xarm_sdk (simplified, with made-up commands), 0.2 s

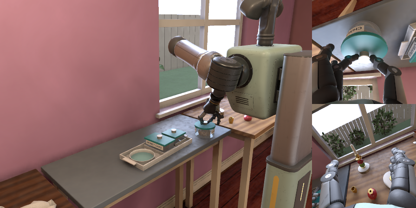R 317 -522 274, 100 -4 -7, -6 -95 -30, 126, tips 0 -75 145, 23 74 147, 0 74 147, -23 74 147. L 398 -83 86, 42 -9 -90, 27 96 3, 24, tips 0 23 145, 23 -77 145, 0 -19 146, -23 -77 145. Base. Camera -482 1011 631, 74 -61 -30, -64 -77 -1
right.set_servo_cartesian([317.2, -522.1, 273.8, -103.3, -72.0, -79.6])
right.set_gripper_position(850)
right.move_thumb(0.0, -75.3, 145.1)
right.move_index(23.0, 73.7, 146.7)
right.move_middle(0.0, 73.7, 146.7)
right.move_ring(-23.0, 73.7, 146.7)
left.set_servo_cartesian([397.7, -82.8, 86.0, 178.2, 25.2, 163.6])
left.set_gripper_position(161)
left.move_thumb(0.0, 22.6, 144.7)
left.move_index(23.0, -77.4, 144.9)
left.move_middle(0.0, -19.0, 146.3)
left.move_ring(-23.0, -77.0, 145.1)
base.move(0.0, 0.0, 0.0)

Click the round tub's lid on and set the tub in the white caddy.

right.set_servo_cartesian([317.0, -521.4, 274.1, -103.2, -72.0, -79.6])
right.move_index(23.0, 73.6, 146.8)
right.move_middle(0.0, 73.6, 146.8)
right.move_ring(-23.0, 73.6, 146.8)
left.set_servo_cartesian([397.0, -82.4, 75.2, 178.3, 25.3, 163.5])
left.set_gripper_position(57)
left.move_thumb(0.0, 15.3, 142.5)
left.move_index(23.0, -77.5, 144.8)
left.move_middle(0.0, -8.3, 143.0)
left.move_ring(-23.0, -77.9, 145.1)
